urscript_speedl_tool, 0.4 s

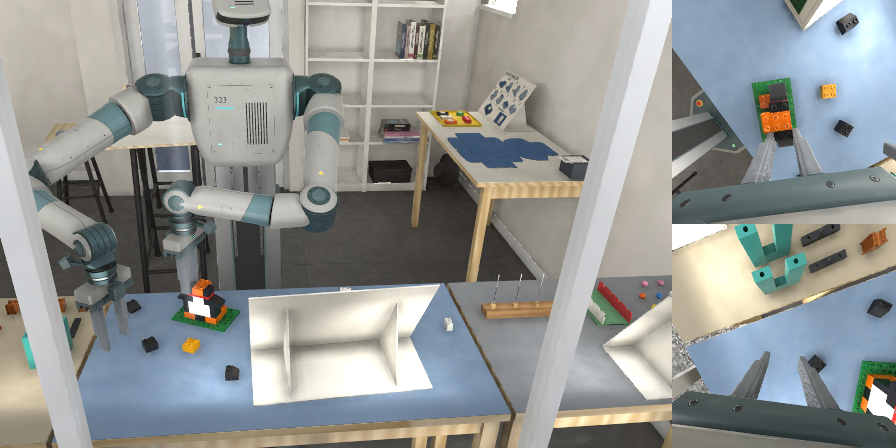R -497 848 1046, 1 100 0, 37 -1 93, 52. L -365 829 1248, 0 100 0, -30 0 -95, 31. Base. Camera 934, 1 45 89, 100 -3 0

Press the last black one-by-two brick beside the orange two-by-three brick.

speedl(in_tool([0.000, 0.000, 0.000, 0.00, 0.00, 0.00]), a=5) # right
rq_move(151) # right
speedl(in_tool([0.000, 0.000, 0.000, 0.00, 0.00, 0.00]), a=5) # left
rq_move(157) # left
set_base([0.000, 0.000, 0.000])
